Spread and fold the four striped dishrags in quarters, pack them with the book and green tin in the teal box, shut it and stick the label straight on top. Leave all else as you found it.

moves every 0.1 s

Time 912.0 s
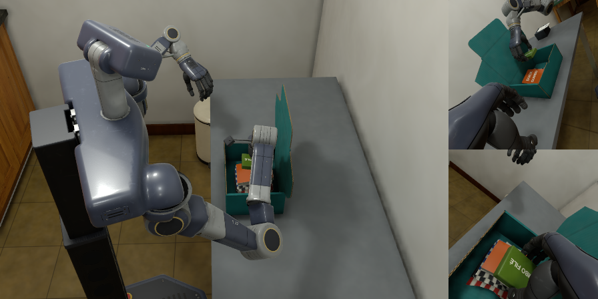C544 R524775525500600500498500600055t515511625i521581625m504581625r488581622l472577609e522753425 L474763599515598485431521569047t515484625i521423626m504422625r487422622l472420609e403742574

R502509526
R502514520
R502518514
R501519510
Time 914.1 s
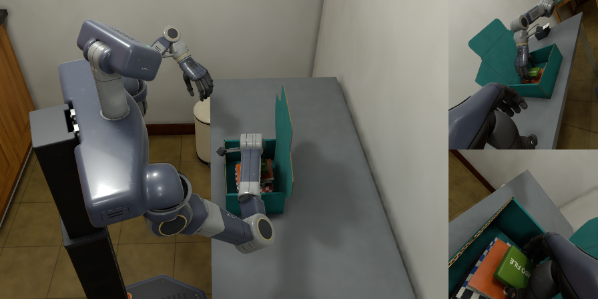C544 R525794537517599501498500600055t515511625i521581625m504581625r488581622l472577609e518756433 L474763599515598485431521569047t515484625i521423626m504422625r487422622l472420609e403742574

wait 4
R499500499
R499502498
R499503498
R500502499
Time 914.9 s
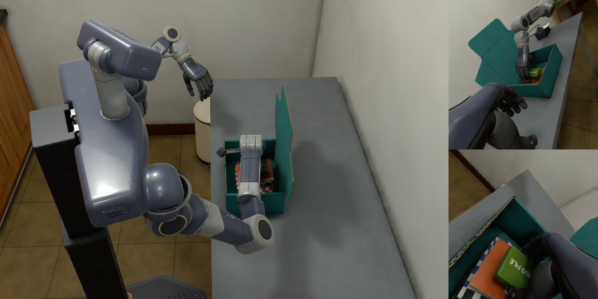C544 R525795537517599501498500600055t515511625i521581625m504581625r488581622l472577609e518756433 L474763599515598485431521569047t515484625i521423626m504422625r487422622l472420609e403742574

R500503499
R499503498
R499503498
R500503499
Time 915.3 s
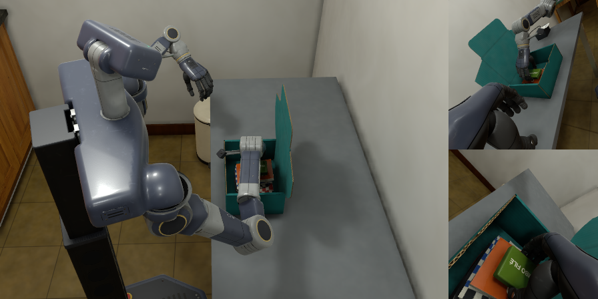C544 R525796536517599501498500600055t515511625i521581625m504581625r488581622l472577609e517757433 L474763599515598485431521569047t515484625i521423626m504422625r487422622l472420609e403742574

R499503499
R499503499
R499503499
R499503498
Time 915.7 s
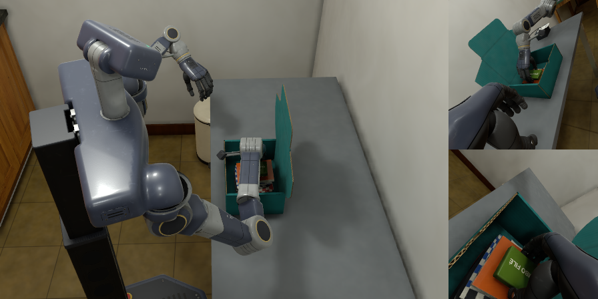C544 R525798537517598501498500600055t515511625i521581625m504581625r488581622l472577609e517757433 L474763599515598485431521569047t515484625i521423626m504422625r487422622l472420609e403742574

R499503498
R500503499
R500504499
R499504498
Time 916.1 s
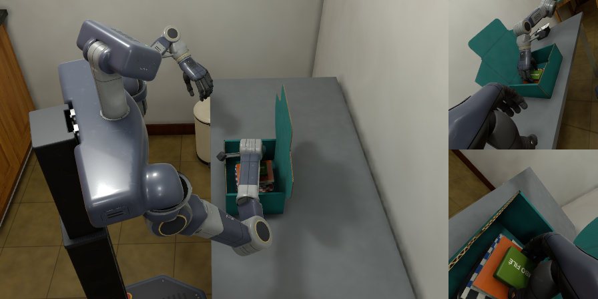C544 R525799537517598501498500600055t515511625i521581625m504581625r488581622l472577609e516758433 L473763599515598485431521569047t515484625i521423626m504422625r487422622l472420609e403742574

R500499499
R500498499
hold
hold
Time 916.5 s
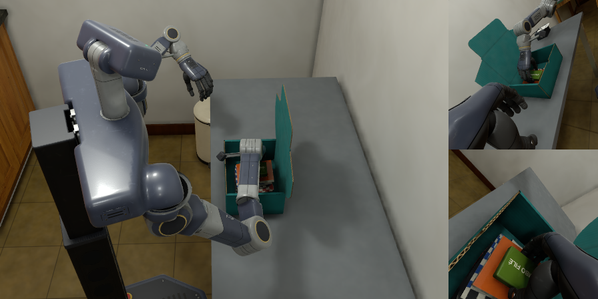C544 R525799536517598501498500600055t515511625i521581625m504581625r488581622l472577609e516758433 L473763599515598485431521569047t515484625i521423626m504422625r487422622l472420609e403742574

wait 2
R499500499500500500500t501517498i500492499
Rt500507500i500496500m500497500r500499500
Rt500499500i500501500m500501500r500501500
Rt500498500i500502500m500502500r500502500l500502500
Rt500498500i500503500m500503500r500503500l500504500
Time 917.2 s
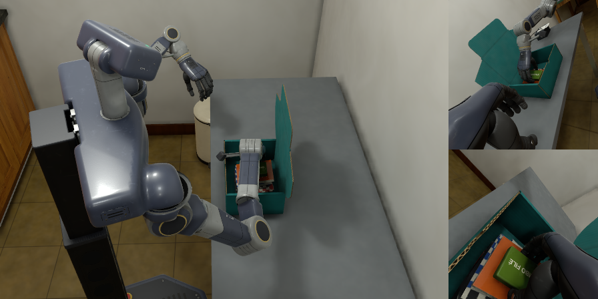C544 R524799537517598500498500600059t514509625i521583625m504582626r488582622l472578609e516758433 L474763599515598485431521569047t515484625i521423626m504422625r487422622l472420609e403742574

Rt500497500i500504500m500504500r500504500l500505500
Rt500491500i500509500m500509500r500510500l500513499
Rt501490500m500508500l501512499
Rt501492499
